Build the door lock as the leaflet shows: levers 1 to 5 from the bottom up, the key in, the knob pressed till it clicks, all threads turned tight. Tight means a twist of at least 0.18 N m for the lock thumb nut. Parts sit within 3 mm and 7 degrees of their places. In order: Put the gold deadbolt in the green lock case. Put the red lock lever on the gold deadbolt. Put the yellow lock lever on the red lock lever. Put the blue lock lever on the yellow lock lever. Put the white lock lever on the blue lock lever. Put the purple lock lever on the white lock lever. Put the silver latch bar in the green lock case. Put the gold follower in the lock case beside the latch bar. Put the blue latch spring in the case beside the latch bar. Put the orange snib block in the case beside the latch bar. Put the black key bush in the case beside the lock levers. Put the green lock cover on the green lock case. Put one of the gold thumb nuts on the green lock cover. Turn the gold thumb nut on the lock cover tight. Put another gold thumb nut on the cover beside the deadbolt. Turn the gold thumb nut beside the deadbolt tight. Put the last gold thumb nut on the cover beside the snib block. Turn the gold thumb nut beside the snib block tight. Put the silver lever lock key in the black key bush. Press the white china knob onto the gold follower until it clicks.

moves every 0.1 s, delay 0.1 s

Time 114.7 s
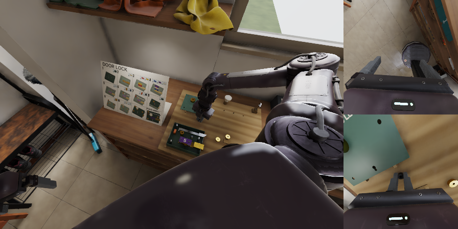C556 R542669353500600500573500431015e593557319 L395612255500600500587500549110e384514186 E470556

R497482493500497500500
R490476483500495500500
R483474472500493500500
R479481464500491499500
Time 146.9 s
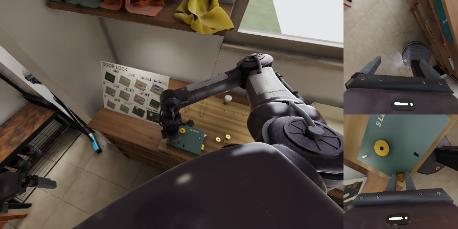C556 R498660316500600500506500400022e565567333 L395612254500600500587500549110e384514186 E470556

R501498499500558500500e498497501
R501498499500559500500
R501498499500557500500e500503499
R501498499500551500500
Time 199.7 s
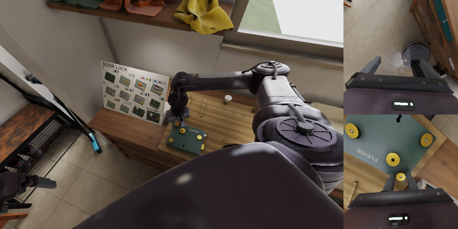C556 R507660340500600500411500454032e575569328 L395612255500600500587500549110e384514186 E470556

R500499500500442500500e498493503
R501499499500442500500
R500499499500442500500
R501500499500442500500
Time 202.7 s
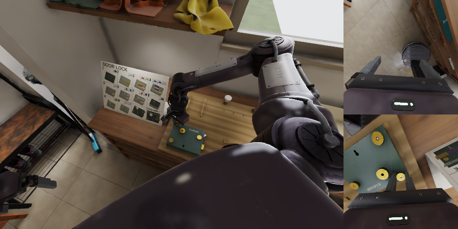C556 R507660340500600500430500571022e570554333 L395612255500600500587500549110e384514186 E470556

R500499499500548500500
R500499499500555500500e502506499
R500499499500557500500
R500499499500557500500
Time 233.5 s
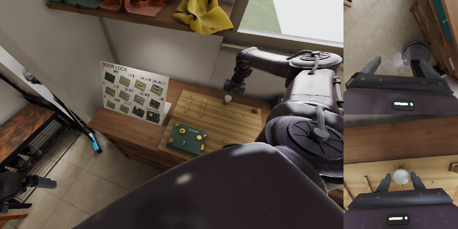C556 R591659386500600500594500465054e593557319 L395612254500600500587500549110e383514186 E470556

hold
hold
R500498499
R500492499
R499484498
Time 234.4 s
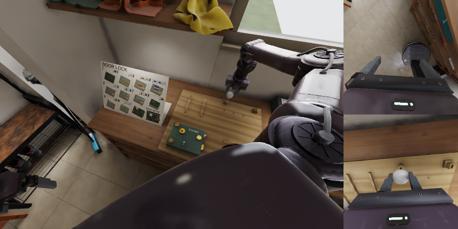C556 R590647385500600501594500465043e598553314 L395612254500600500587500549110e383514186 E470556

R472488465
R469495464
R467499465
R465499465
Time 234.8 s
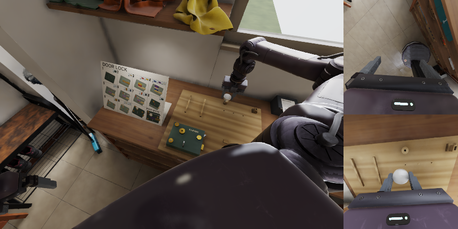C556 R577642371500600501594500465043e605552306 L395612255500600500587500549110e383514187 E470556

R462499465
R461499465
R459499466
R457499467
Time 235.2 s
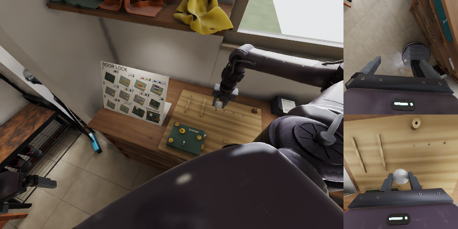C556 R560643356500600501594500465043e606552304 L395612255500600500587500549110e383514187 E470556

R455499469
R454499470
R452500470e478499526 Le500500502
R450500470
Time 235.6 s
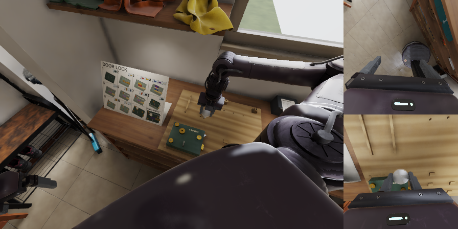C556 R539643343500600500594500465043e600552313 L395612255500600500587500549110e383514187 E470556

R449498472
R452500473
R462503480
R476506487
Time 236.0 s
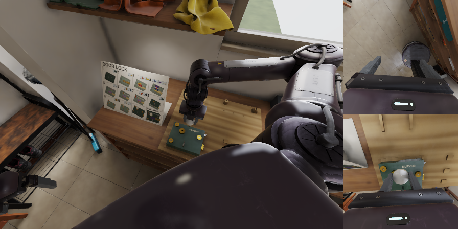C556 R518643332500600500594500465043e586553325 L395612255500600500587500549110e384514187 E470556

R490504494
R498501498
hold
hold
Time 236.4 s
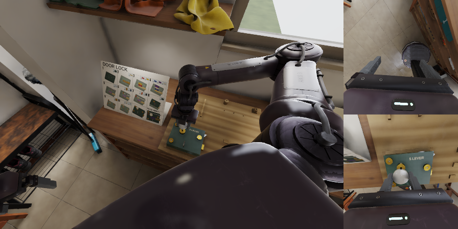C556 R513644330500600500594500465043e583554327 L395612254500600500587500549110e384514186 E470556

R501499499
hold
R501500499
R501502500
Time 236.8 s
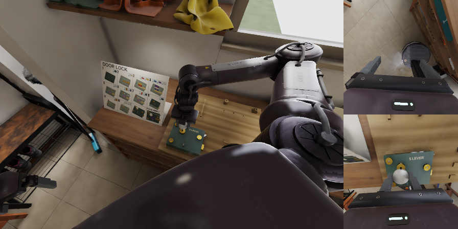C556 R513644330500600500594500465043e583554327 L395612255500600500587500549110e384514186 E470556

R501503500
R501504499
R501504499
R501504499
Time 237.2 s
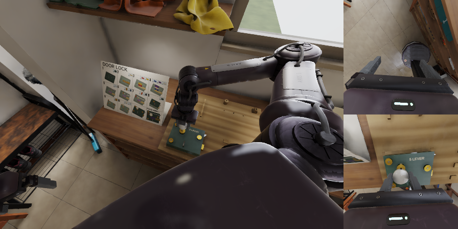C556 R513646330500600500594500465043e583555327 L395612255500600500587500549110e384514186 E470556

hold
hold
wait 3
R501500500
hold
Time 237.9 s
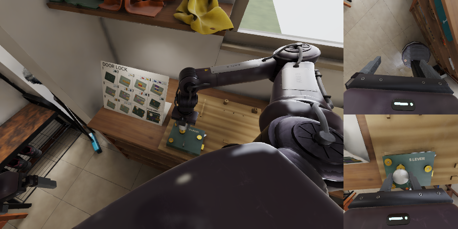C556 R513647330500600500594500465043e583555327 L395612255500600500587500549110e384514186 E470556

hold
hold
R501506499
R500512499e495500503
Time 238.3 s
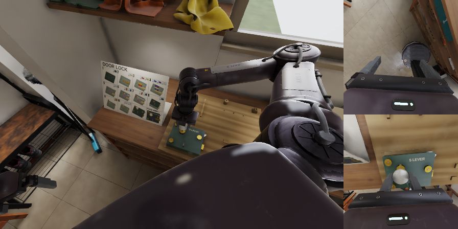C556 R513649330500600500594500465043e583556327 L395612255500600500587500549110e384514186 E470556

R500511499e494500503
R500507499e497504501
R501507499e498503501
R501508499e496504501
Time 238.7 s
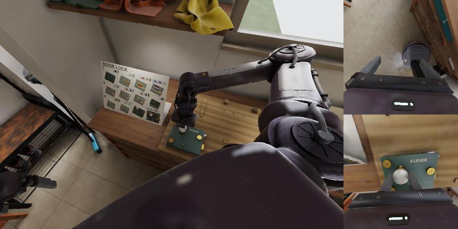C556 R513653330500600500594500465043e581556328 L395612255500600500587500549110e384514186 E470556

R501509499e497504501
R501512499
R501512499
hold
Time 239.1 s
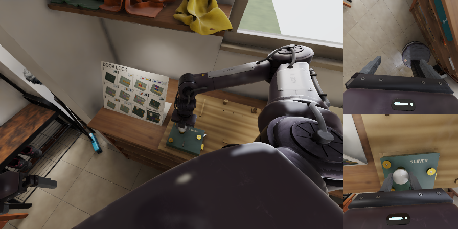C556 R513654331500600501594500465043e581557329 L395612255500600500587500549110e383514188 E470556

R501507499
R501503499
R501500499
R501497499
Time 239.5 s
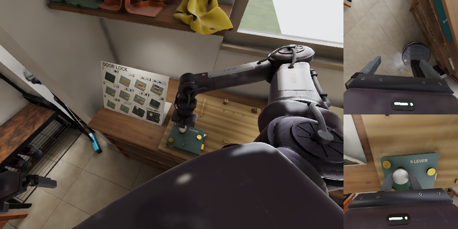C556 R513653330500600500594500465043e581557328 L395612255500600500587500549110e384514187 E470556

hold
R500496499
hold
hold
R500497499500500500510
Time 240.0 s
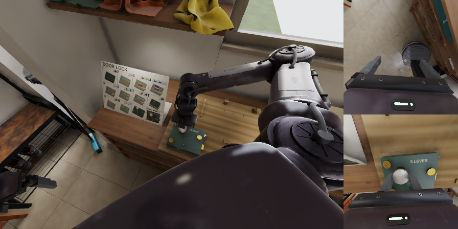C556 R513653330500600500594500465043e581557327 L395612254500600500587500549110e384514186 E470556

R500497499500500500508
hold
hold
R501498498
R501494499
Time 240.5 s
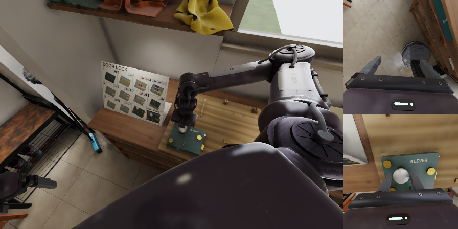C556 R513652330500600500594500465051e582556328 L395612255500600500587500549110e384514187 E470556

R501488500
R501479499
R501471498e502485500
R501465499e501478500 Le500500503
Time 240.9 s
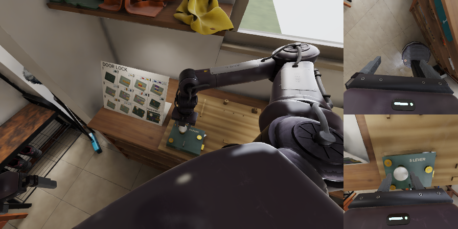C556 R513645330500600500594500465051e583552327 L395612255500600500587500549110e384514186 E470556

R501463499e500475499
R501468499e501478498
R501476499e500485499
R500487499e500490500
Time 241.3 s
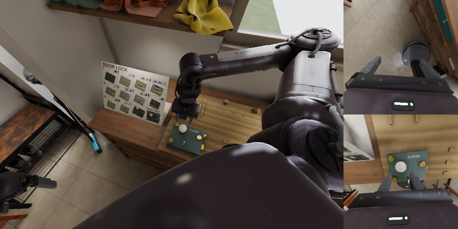C556 R514630330500600501594500465051e584543326 L395612255500600500587500549110e384514187 E470556

R500496500e498495501
hold
hold
R492501496500500500519e489495506
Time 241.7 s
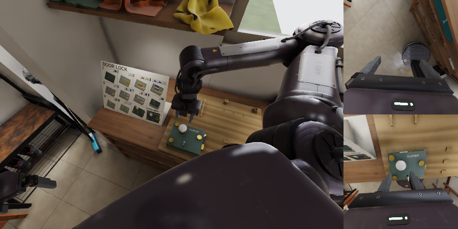C556 R513628330500600500594500465051e584542326 L395612255500600500587500549110e384514186 E470556

R482502493e477488511
R471505491e464484515
R462508489e454488517
R458512489e451496516
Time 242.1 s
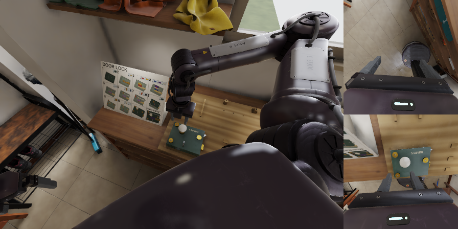C556 R503631327500600500594500465055e569537332 L395612255500600500587500549110e383514187 E470556

R459516490e451504513
R461519492e452507509
R466521494
R475517496
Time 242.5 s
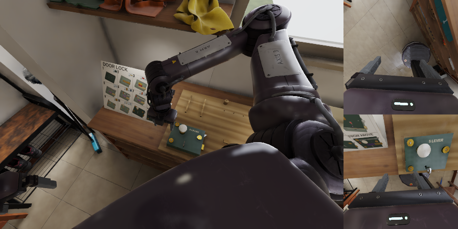C556 R485638324501600500594499465070e549539337 L395612254500600500587500549110e384514186 E470556

R485511498
R494506499
hold
hold
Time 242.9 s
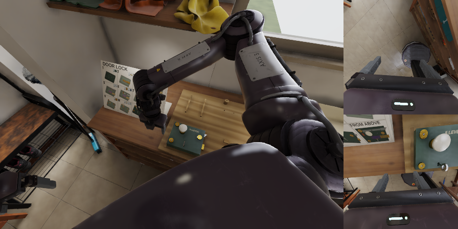C556 R479643323500600500594500465070e544541337 L395612254500600500587500549110e384514186 E470556

R501499500
hold
hold
hold
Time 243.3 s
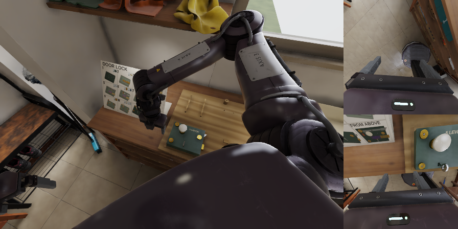C556 R479643323500600500594500465070e544541337 L395612254500600500587500549110e384514186 E470556

hold
hold
hold
hold
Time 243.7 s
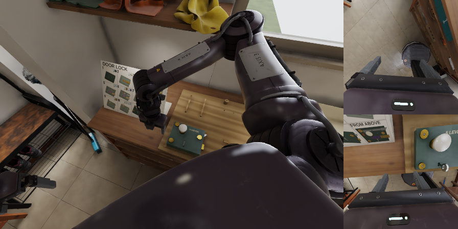C556 R479643323500600500594500465070e544541337 L395612254500600500587500549110e384514186 E470556

hold
hold
hold
hold
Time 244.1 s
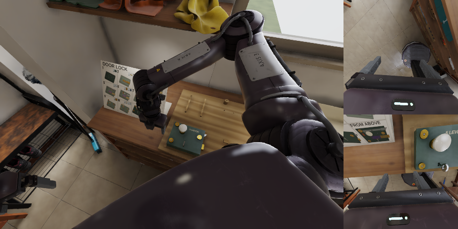C556 R479643323500600500594500465070e544541337 L395612254500600500587500549110e384514186 E470556

done
